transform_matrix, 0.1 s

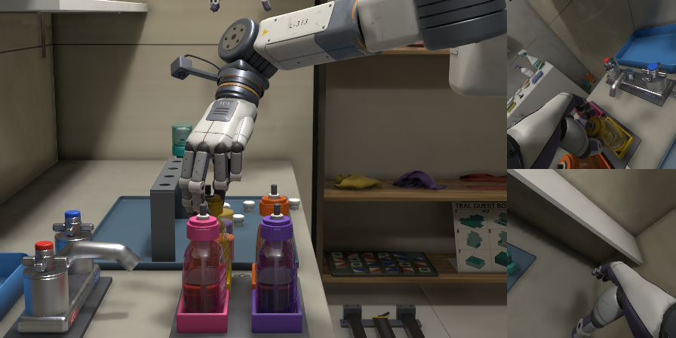R 569 -258 393, 0 0 -100, 100 0 0, 96, tips 15 -12 123, 21 106 124, 4 106 125, -13 107 122, -28 104 102. L 475 479 131, 1 0 -100, -23 -97 0, 46, tips 15 -16 125, 23 -77 126, 6 -77 125, -10 -40 66, -21 -39 59. Base. Camera 244 1483 377, 16 -97 -19, -99 -17 0
right matrix: 0.000 1.000 0.001 0.569 1.000 0.000 0.000 -0.258 0.000 0.001 -1.000 0.393; gripper: 0.096; thumb: 0.015 -0.012 0.123; index: 0.021 0.106 0.124; middle: 0.004 0.106 0.125; ring: -0.013 0.107 0.122; little: -0.028 0.104 0.102
left matrix: 0.974 -0.227 0.010 0.475 -0.227 -0.974 -0.003 0.479 0.011 0.001 -1.000 0.131; gripper: 0.046; thumb: 0.015 -0.016 0.125; index: 0.023 -0.077 0.126; middle: 0.006 -0.077 0.125; ring: -0.010 -0.040 0.066; little: -0.021 -0.039 0.059
base: 0.000 0.000 0.000

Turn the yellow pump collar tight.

right matrix: 0.000 1.000 0.001 0.569 1.000 0.000 0.001 -0.258 0.001 0.001 -1.000 0.393
left matrix: 0.952 0.307 0.003 0.475 0.307 -0.952 -0.001 0.479 0.002 0.002 -1.000 0.131; thumb: 0.015 -0.015 0.125; ring: -0.010 -0.040 0.065
